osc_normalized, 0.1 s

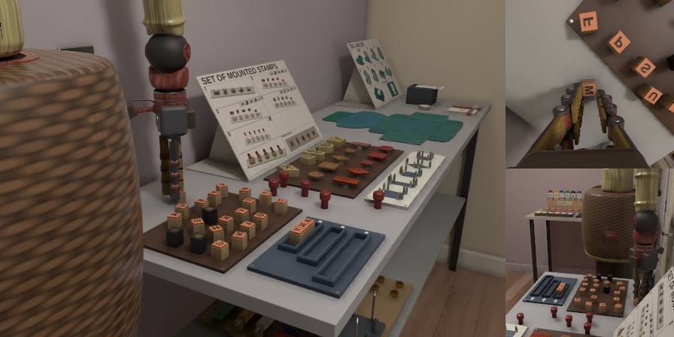R 533 176 29, 0 0 -100, -64 -77 0, 20. Camera -181 -488 395, 79 52 -32, 55 -84 1

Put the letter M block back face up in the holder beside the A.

[0.003, -0.002, 0.037, 0.000, 0.000, 0.000, 0.83]
